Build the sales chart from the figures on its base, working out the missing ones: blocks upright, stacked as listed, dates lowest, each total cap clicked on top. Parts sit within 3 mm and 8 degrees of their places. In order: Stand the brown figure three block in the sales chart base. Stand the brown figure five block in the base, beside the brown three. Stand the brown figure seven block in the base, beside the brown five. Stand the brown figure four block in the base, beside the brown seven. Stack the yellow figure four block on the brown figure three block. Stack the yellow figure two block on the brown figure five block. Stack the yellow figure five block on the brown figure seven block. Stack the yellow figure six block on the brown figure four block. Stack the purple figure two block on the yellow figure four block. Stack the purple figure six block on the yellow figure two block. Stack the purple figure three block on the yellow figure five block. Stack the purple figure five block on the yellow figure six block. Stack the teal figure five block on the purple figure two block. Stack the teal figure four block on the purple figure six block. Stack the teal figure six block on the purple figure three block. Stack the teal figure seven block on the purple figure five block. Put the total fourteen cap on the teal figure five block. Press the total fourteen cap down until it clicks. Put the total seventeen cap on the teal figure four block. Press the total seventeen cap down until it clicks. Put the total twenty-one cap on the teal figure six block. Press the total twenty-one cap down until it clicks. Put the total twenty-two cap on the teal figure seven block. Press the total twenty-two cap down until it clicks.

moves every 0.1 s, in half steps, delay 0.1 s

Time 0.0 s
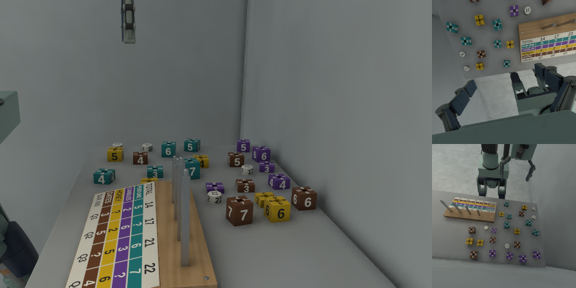C516 R449508502499600500526500404138e388411445

hold
B500502500
B500507500
B501514500
B501522500
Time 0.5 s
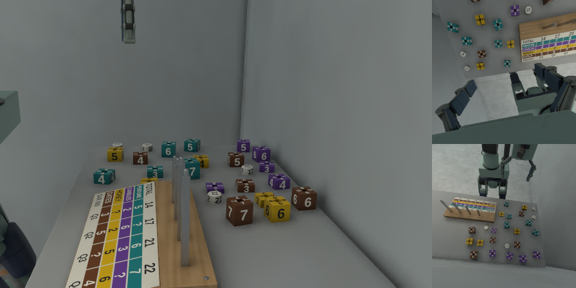C516 R449508505499600500526501404138e387411448

B501527500
B501531500
B501533500
B501533499
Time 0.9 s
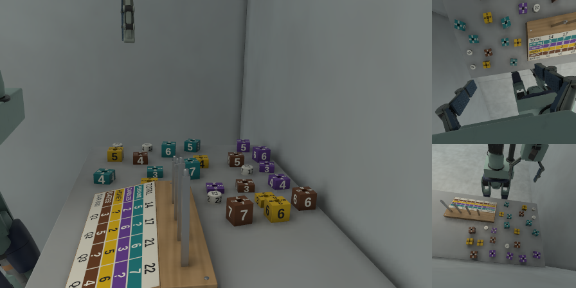C516 R446508517499600500526501404138e384411461

B501532499
B502529500
B501524500
B501518500
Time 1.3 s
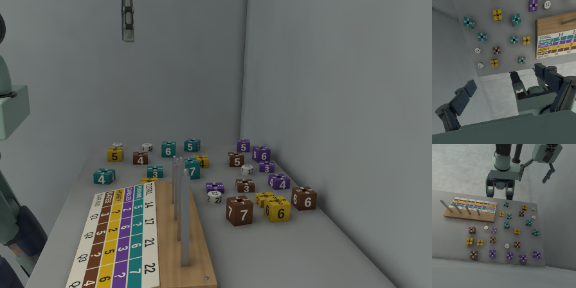C516 R443508530499600500526500403138e382411473

B500511500
B500505500
hold
hold
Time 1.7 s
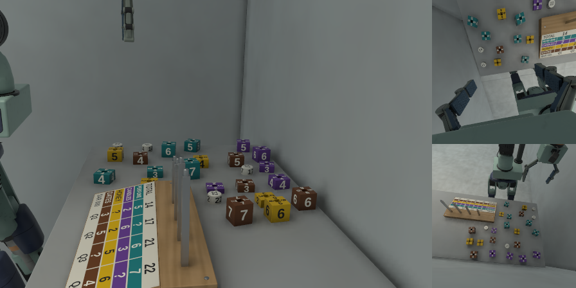C516 R443508533499600500526500403138e381411476

hold
hold
R502502500
R508506495
R521516488
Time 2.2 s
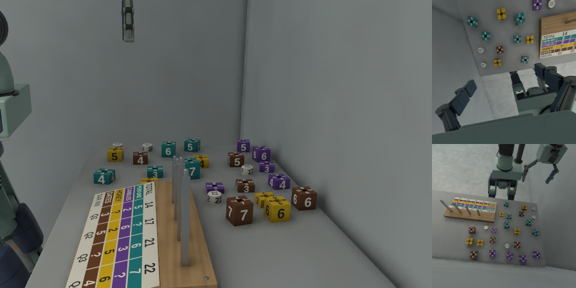C516 R443509533499600500526500403138e382411476

R536528481500502500500
R556542473500504500500
R571552465500504500500
R581560461500504500500
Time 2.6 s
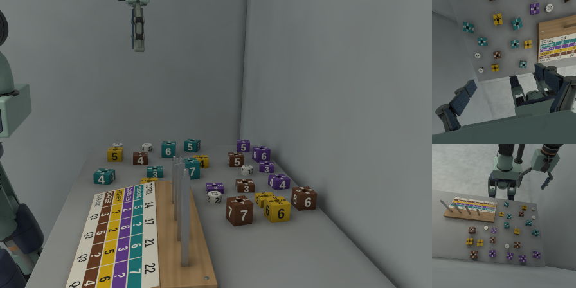C516 R455517527499600500524500403138e392413476

R585562458500504498500
R585562458500504498500
R585562458500504498500
R585562458500506498500
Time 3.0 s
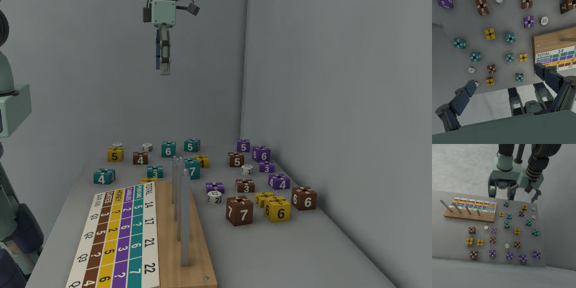C516 R473531518498600500521500402138e410418476

R585562458500506498460
R585562458500504498460
R585562458500504498460
R585564458500504498460
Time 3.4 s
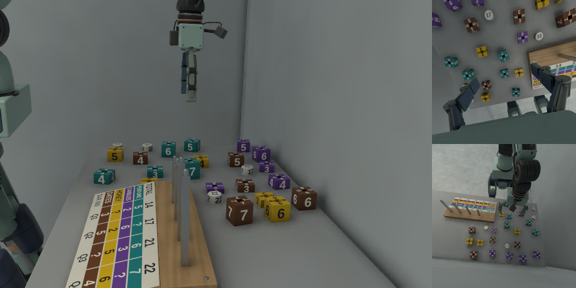C516 R491545509498600500517500402112e427428474

R587564458500504498460
R587564458500504498460
R585562458500506496500
R581564461
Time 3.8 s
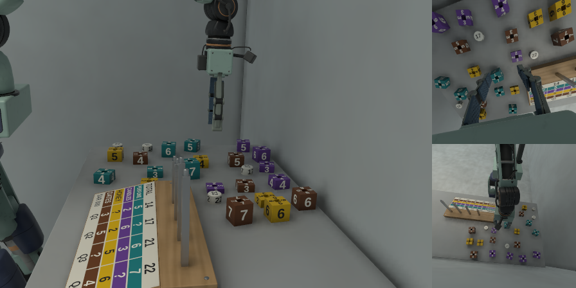C516 R510559500498600500514500401058e442442472

R577564463502504498500
R566564470502504498500
R552560475e539562490
R533548485e528548493
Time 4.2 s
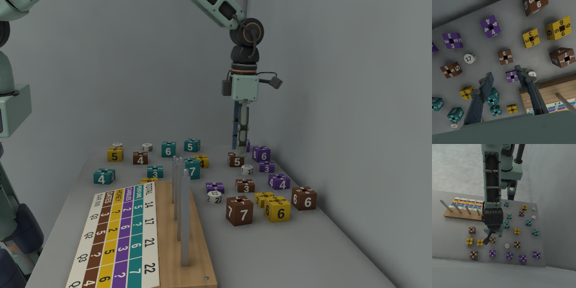C516 R524573493499600501512501401058e453457470

R517534492500502498500e516530497
R508520497
R504510500
hold
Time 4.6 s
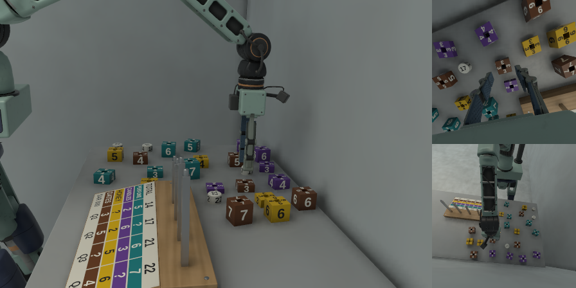C516 R526578492499600501511501401058e455462469

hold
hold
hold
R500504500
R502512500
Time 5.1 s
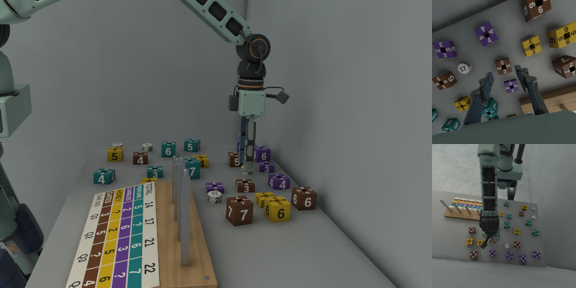C516 R526579492499600501511501401058e455462469

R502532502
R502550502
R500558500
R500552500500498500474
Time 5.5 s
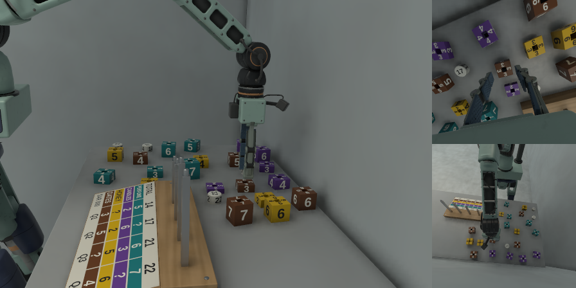C516 R527587492499600500511501401058e458468470

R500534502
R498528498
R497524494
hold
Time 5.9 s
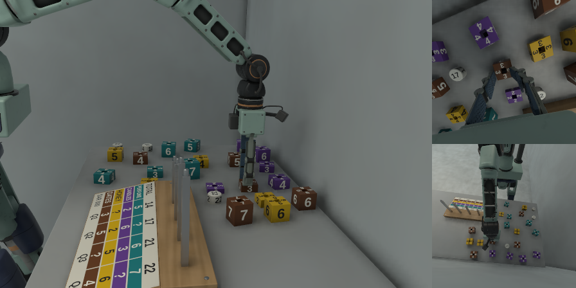C516 R527590493500600502512502401044e459470470

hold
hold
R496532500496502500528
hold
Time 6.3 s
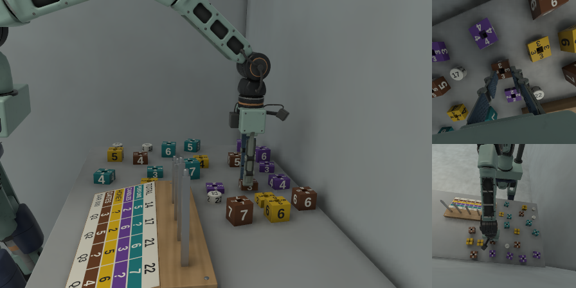C516 R527589492500600503512503401035e459469469

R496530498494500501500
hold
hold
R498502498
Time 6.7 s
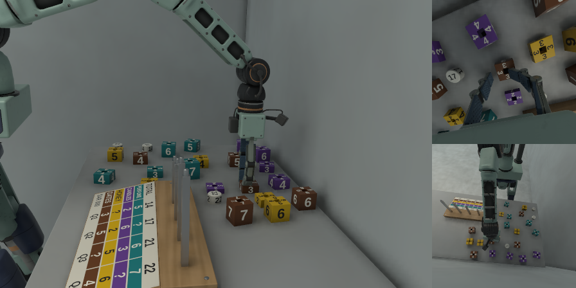C516 R527592492499600501512501401060e459471471

R500496500
R500478500
R500458500
R498444500
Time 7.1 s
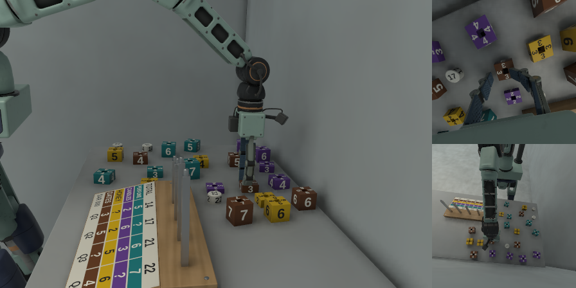C516 R527591492499600500511500401061e459469471

R498438500
R500448500
R500462500
R500478500
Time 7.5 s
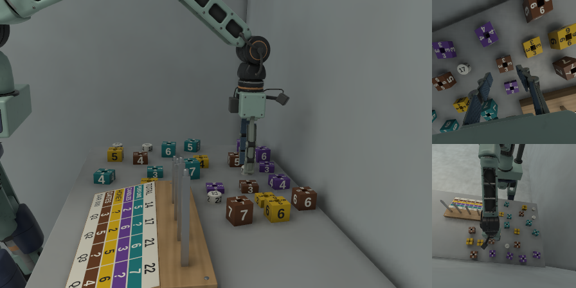C516 R526579492500600500512500401064e455462470

R500490500
hold
hold
hold
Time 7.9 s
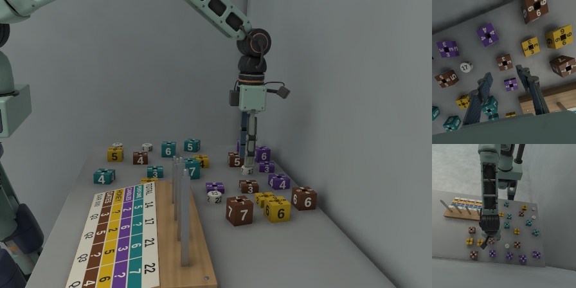C516 R527576492499600500512500401064e455460470

R502502500
R504506498500500500494
R508510495500498500500
R509514493500496500500
R510512495
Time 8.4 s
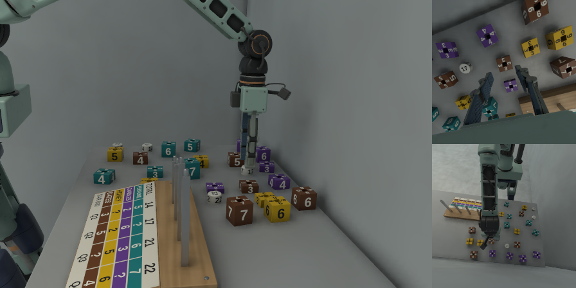C516 R528577491499600500512500401058e456463470

R506506497
hold
hold
R500506500
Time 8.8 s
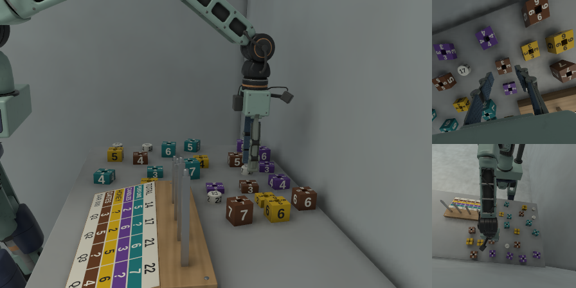C516 R529578491499600500513500401058e456463470

R502514500
R502534500
R500550500
R500556500
